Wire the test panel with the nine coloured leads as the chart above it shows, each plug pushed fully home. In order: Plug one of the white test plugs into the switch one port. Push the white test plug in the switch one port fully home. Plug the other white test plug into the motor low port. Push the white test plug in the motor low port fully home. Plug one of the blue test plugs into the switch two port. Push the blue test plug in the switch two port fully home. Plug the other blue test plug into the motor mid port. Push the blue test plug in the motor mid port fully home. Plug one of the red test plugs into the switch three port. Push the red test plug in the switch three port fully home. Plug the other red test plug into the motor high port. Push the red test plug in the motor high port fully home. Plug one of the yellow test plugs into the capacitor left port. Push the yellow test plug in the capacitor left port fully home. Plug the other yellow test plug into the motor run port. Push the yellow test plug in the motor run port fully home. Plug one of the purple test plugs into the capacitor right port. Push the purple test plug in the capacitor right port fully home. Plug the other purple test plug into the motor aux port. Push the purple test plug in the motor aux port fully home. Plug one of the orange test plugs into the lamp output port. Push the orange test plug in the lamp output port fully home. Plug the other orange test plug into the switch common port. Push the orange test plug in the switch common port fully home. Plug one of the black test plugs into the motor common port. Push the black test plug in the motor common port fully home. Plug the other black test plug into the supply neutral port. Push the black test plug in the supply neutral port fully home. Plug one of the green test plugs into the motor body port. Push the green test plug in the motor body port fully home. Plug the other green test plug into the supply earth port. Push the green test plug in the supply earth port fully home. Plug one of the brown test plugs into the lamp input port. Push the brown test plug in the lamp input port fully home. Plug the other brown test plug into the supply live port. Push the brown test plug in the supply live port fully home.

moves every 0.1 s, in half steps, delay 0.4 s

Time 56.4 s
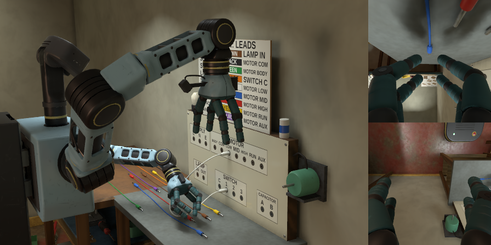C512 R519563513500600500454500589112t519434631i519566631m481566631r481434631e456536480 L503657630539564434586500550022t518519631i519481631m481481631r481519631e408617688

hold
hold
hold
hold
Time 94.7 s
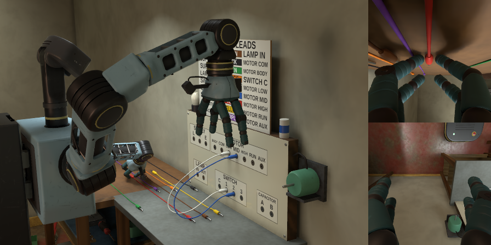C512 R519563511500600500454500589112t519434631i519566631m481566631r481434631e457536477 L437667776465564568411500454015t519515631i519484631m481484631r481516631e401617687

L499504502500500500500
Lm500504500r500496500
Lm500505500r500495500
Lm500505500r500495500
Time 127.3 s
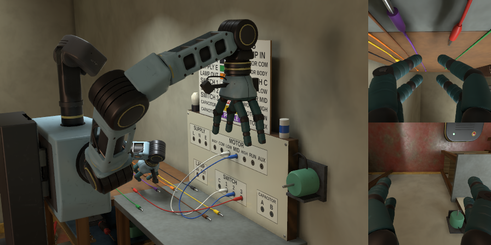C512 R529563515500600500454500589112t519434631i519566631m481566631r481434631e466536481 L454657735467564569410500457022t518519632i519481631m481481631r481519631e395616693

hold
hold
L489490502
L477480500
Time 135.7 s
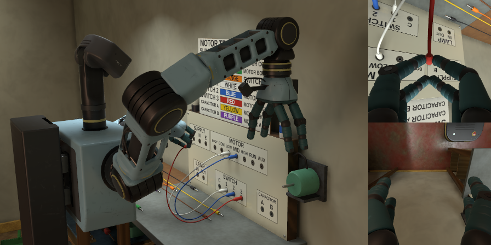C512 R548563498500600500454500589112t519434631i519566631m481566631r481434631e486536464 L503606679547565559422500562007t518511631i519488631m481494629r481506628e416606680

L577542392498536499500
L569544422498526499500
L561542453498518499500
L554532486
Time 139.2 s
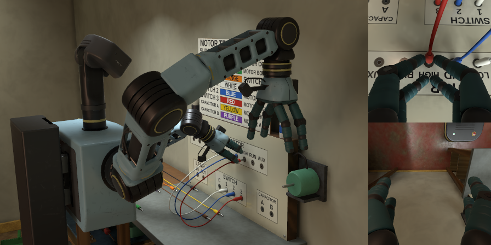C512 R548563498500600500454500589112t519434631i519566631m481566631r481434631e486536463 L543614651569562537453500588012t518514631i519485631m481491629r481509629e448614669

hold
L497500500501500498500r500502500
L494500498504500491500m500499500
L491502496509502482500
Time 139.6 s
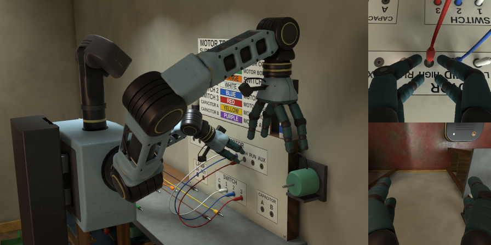C512 R548563498500600500454500589112t519434631i519566631m481566631r481434631e486536463 L543614651569562537453500588022t518519631i519481631m481483631r481517631e448614669

L486504495512502474500
L484508495516502469500
L482506494516502469500
L485504494515502471500
L489500494
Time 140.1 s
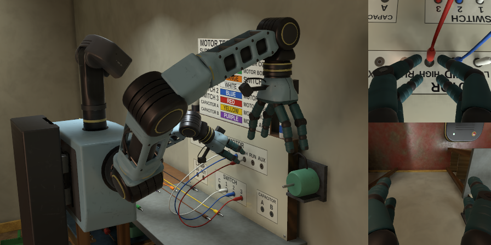C512 R548563498500600500454500589112t519434631i519566631m481566631r481434631e486536463 L543614651572558538453500588022t518519631i519481631m481481631r481519631e446614669

L492500497506500489500
L496500499
hold
hold
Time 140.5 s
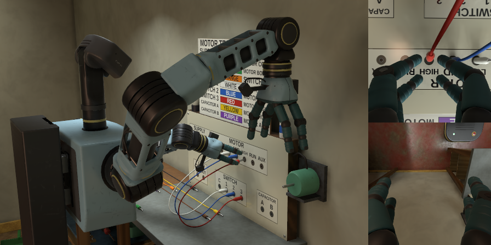C512 R548563498500600500454500589112t519434631i519566631m481566631r481434631e486536463 L541615650580542542454500589022t518519631i519481631m481481631r481519631e439618670

hold
L490506500502500497500
L486510499503500492500t500495500i500506500m500505500r500495500
L484510498504500491500
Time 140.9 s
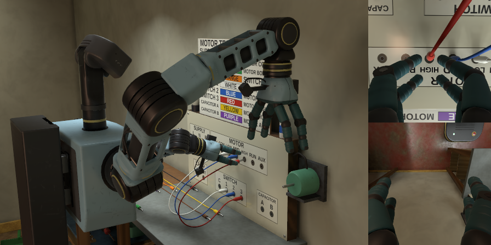C512 R548563498500600500454500589112t519434631i519566631m481566631r481434631e486536463 L540615649582537543454500589022t518519631i519481631m481481631r481519631e437619670

L487506498506500489500t500495500i500506500m500505500
L491504498507500488500t500495500i500506500m500505500r500495500
L494502498506500485500t500495500i500506500m500505500r500495500
L496502499505500486500t500495500i500506500m500505500r500495500
L496500499507500488500t501500500i500501500m500505500r500495500e486502505
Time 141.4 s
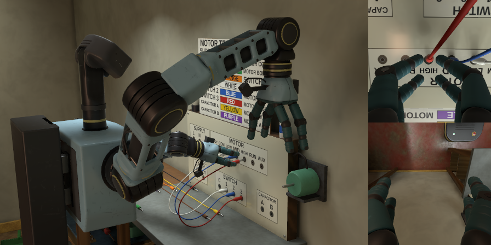C512 R548563498500600500454500589112t519434631i519566631m481566631r481434631e486536463 L539616649583534543454500589015t518515631i519484631m481484631r481516631e435620671

L496500499506500489500m500505500r500495500
Lm500505500r500495500
Lt500494498i500510496m500507497r500494497
Lt500484493i500525487m500521488r500480488
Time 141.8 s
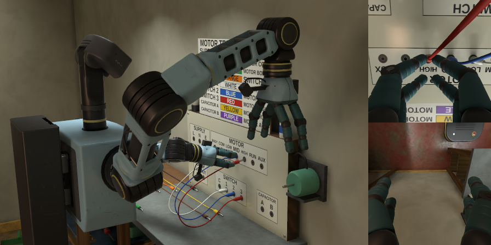C512 R548563498500600500454500589112t519434631i519566631m481566631r481434631e486536463 L538617649586526544454500589005t518511631i519489632m481490631r481511631e433621671

Lt500475486i500536476m500532476r500468477
Lt500476486i500536475m500532476r500468477
Lt500481490i500529482m500525483r500475484
Lt500487494i500521489m500517490r500483490
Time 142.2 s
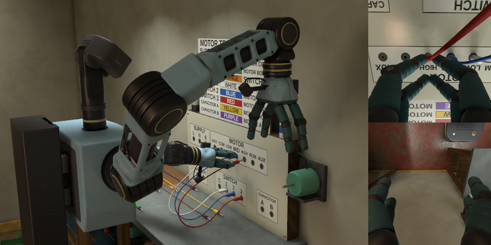C512 R548563498500600500454500589112t519434631i519566631m481566631r481434631e486536464 L538617649587521545454500589005t519511631i519490632m481494631r481507631e432621671

Lt500491496i500514493m500511494r500489494
Lt500495498i500509496m500505497r500495497
L499498502
L500492500
L503488500501500498500
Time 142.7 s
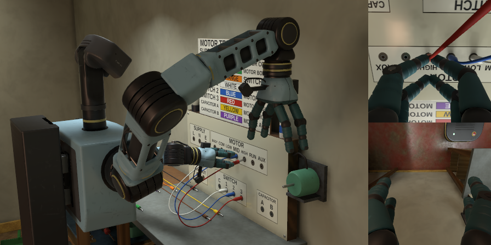C512 R548563498500600500454500589112t519434631i519566631m481566631r481434631e486536463 L538617649587521545454500589001t519509631i519492631m481495630r481505630e432621671

L506488499
L509490502r500494498
L511492506
L514494508
L519498512
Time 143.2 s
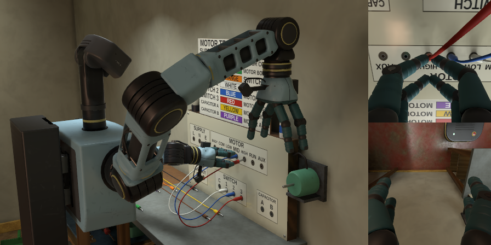C512 R548563498500600500454500589112t519434631i519566631m481566631r481434631e486536464 L538616649587521545454500589002t519510631i519491631m481494630r481506630e432621671

L522500514
L522502514
L520500513
L525502517
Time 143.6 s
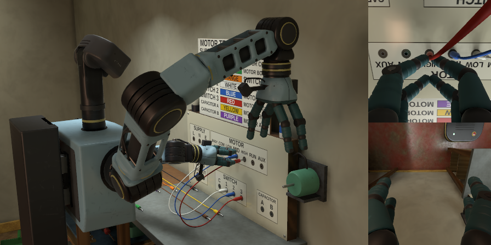C512 R547563497500600500454500589112t519434631i519566631m481566631r481434631e486536464 L539615649587521545454500589002t519510631i519491631m481494630r481506630e433621671

L529502517
L531502519
L527504518
hold
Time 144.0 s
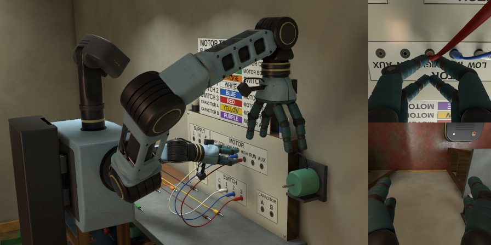C512 R547562497500600500454500589112t519434631i519566631m481566631r481434631e486536464 L541614650587521545454500589002t519509630i519491631m481494630r481506630e435621670

L510504510t500495499i500508497r500495498
L504504505t499500500i500502499m500499499r500501499
L498504503t499506500i500494500m500491500r500509500
L496504502t500509501i500490501m500487501r500512501
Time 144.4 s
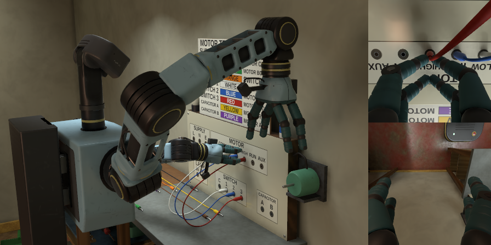C512 R547563497500600500454500589112t519434631i519566631m481566631r481434631e486536464 L544614651587522545454500589002t519510630i519491631m481494630r481506630e436620670

L494502501t500509500i500490500
Lt500505500i500493500
Li500497500
hold
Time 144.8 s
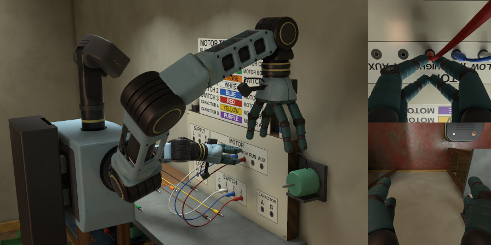C512 R548563497500600500454500589112t519434631i519566631m481566631r481434631e486536464 L544614651587521545454500589005t518511630i519490631m481492630r481508630e436620670

Li500501500r500501500
Lt500499500i500501500
hold
L498498499e506472515
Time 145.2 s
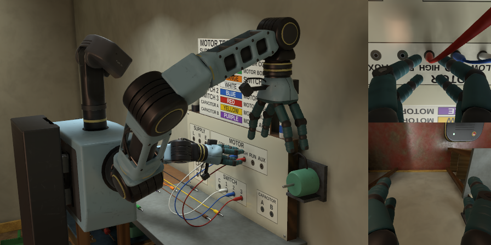C512 R548563498500600500454500589112t519434631i519566631m481566631r481434631e486536463 L543615651587521545454500589023t518520631i519480631m481481631r481518631e435621670

L497498498e511442528
Le516418535
Le515410534
Le515406529
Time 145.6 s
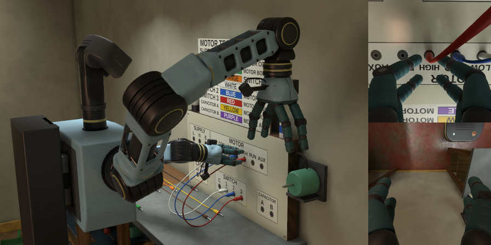C512 R548563498500600500454500589112t519434631i519566631m481566631r481434631e486536464 L543615651587521545454500589022t518519631i519481631m481481631r481519631e435621670

Le515408524
Le518408516
Le517408511
L498498503499500502500e519404505
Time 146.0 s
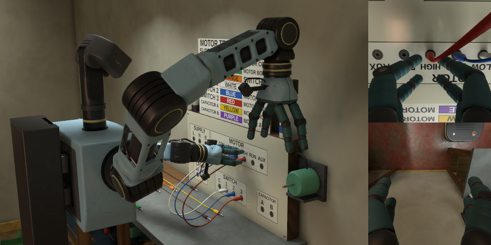C512 R548563498500600500454500589112t519434631i519566631m481566631r481434631e486536463 L543615650587520545454500589021t518519631i519481631m481481631r481519631e437610675

Re500500500 Le520406497
Le516424495
L496498502
hold
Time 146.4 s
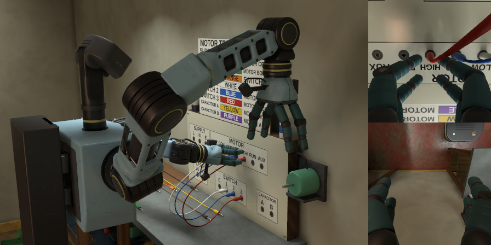C512 R548563498500600500454500589112t519434631i519566631m481566631r481434631e486536463 L543615651587520545454500589021t518519631i519481631m481481631r481519631e440595678

hold
hold
hold
L494498498
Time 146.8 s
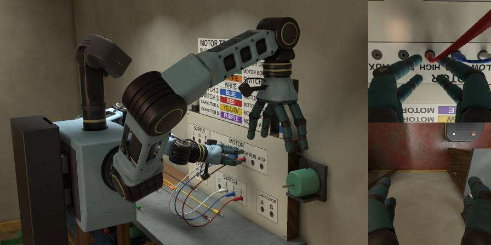C512 R548563498500600500454500589112t519434631i519566631m481566631r481434631e486536463 L543615651587520545454500589021t518519631i519481631m481481631r481519631e443582678

L486496495
L472488487496500505500
L459480481494500511500
L439470484491500518500
L425468493486498525500
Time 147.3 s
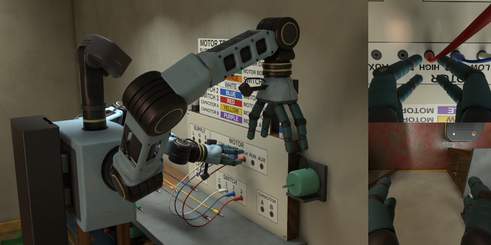C512 R548563498500600500454500589112t519434631i519566631m481566631r481434631e486536463 L543615651587521545454500589021t518519631i519481631m481481631r481519631e443581678

L413474522486494525500e420474519
L408486555487488523500e400484519
L405498589488478519500
L406508610489468517500
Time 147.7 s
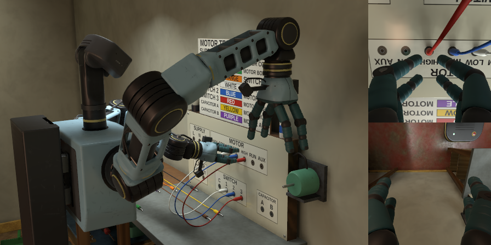C512 R548563498500600500454500589112t519434631i519566631m481566631r481434631e486536463 L537612648586526544454500589021t518519631i519481631m481481631r481519631e439580679

L405518619489458514500
L402526622489448514500
L396536617489438512500
L394542613489430512500
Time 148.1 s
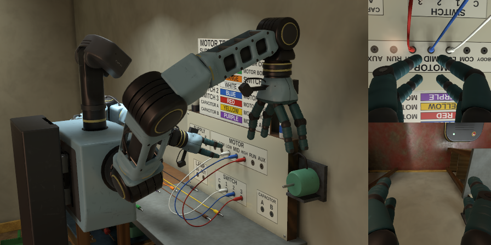C512 R548563497500600500454500589112t519434631i519566631m481566631r481434631e486536463 L523610655579540546449500586021t518519631i519481631m481481631r481519631e424577682

L390546605488422509500
L389548596488418509500
L389546589488414506500e494504498
L393544582488412506500e502500501
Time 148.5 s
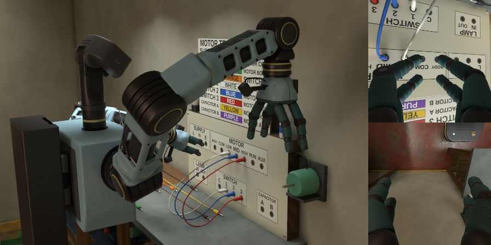C512 R548563498500600500454500589112t519434631i519566631m481566631r481434631e486536463 L507614675561549562429501570021t518519631i519481631m481481631r481519631e409581682

L398540575489410504500e510500503
L401538571490412503500e512500501
L410538565492416501500
L420540559493422500500
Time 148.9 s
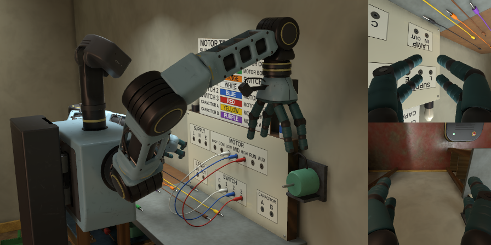C512 R548563498500600500454500589112t519434631i519566631m481566631r481434631e486536464 L488622692528557578406501533021t518519631i519481631m481481631r481519631e404583682

L434546550494438501500
L450550540496456499500
L469546527497474500500
L482536517
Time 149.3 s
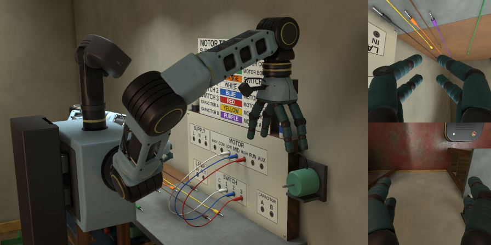C512 R548563498500600500454500589112t519434631i519566631m481566631r481434631e486536463 L471628704488562578401501485021t518519631i519481631m481481631r481519631e405583682

hold
hold
hold
L498500499
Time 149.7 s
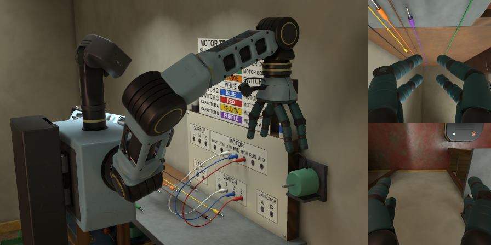C512 R548563498500600500454500589112t519434631i519566631m481566631r481434631e486536463 L462636712467564569410500457021t518519631i519481631m481481631r481519631e406585682

hold
L498500499
hold
hold
L500500497
